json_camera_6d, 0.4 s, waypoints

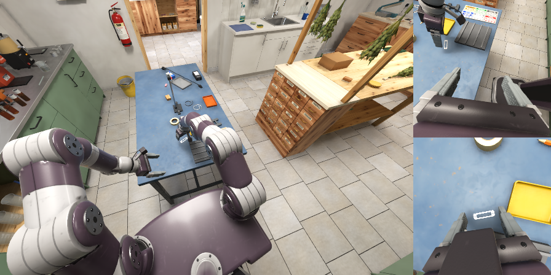R -175 -15 1005, -23 35 91, 76 -51 40, 73. L -247 142 723, 58 15 80, 45 76 -46, 94. Camera 848, 0 -60 -80
{"right": {"position": [-0.175, -0.015, 1.005], "rotation": [-0.605, -0.782, 0.149, 0.761, -0.513, 0.398], "gripper": 0.073}, "left": {"position": [-0.247, 0.142, 0.723], "rotation": [0.681, -0.630, -0.373, 0.452, 0.763, -0.462], "gripper": 0.094}}

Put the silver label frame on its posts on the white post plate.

{"right": {"position": [-0.175, -0.012, 1.007], "rotation": [-0.630, -0.764, 0.137, 0.741, -0.540, 0.399], "gripper": 0.073}, "left": {"position": [-0.247, 0.143, 0.723], "rotation": [0.682, -0.629, -0.373, 0.452, 0.763, -0.462], "gripper": 0.094}}
